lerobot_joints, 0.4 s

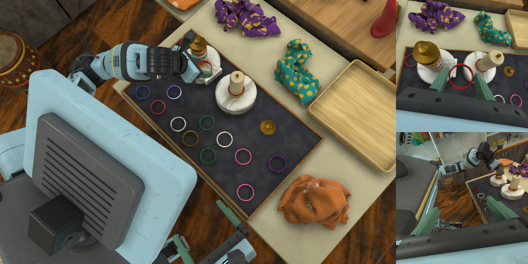R joints 77 33 0 139 -64 89 4, 304 -127 356, -3 92 -40, 100 2 -3, 110. L joints 86 47 -42 115 -132 93 45, 590 266 178, 62 -3 -79, -5 -100 0, 57. Torso joints 384. Base. Camera 353 -151 1004, 11 29 -95, 80 -59 -9
{"right_j1.pos": 77.3, "right_j2.pos": 33.5, "right_j3.pos": 0.0, "right_j4.pos": 139.2, "right_j5.pos": -63.7, "right_j6.pos": 88.7, "right_j7.pos": 3.7, "right_grip.pos": 100, "left_j1.pos": 85.6, "left_j2.pos": 46.8, "left_j3.pos": -42.3, "left_j4.pos": 115.0, "left_j5.pos": -132.1, "left_j6.pos": 92.8, "left_j7.pos": 44.7, "left_grip.pos": 51, "t1.pos": 383.7, "forward.pos": 0.0, "left.pos": 0.0, "turn_left.pos": 0.0}

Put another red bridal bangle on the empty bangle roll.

{"right_j1.pos": 77.3, "right_j2.pos": 33.5, "right_j3.pos": 0.0, "right_j4.pos": 139.2, "right_j5.pos": -63.7, "right_j6.pos": 88.6, "right_j7.pos": 3.8, "right_grip.pos": 100, "left_j1.pos": 93.7, "left_j2.pos": 35.4, "left_j3.pos": -45.7, "left_j4.pos": 101.8, "left_j5.pos": -130.0, "left_j6.pos": 89.5, "left_j7.pos": 32.7, "left_grip.pos": 43, "t1.pos": 383.7, "forward.pos": 0.0, "left.pos": 0.0, "turn_left.pos": 0.0}
